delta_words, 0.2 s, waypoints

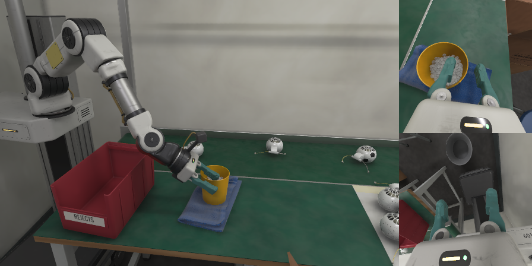R -679 309 569, 0 100 0, -97 0 24, 72. L 33 402 602, 81 58 -6, -15 12 -98, 36. Camera 490, 0 40 92, 100 0 0

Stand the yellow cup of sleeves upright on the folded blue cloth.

R tipaway 0 L right 0 tipaway 0
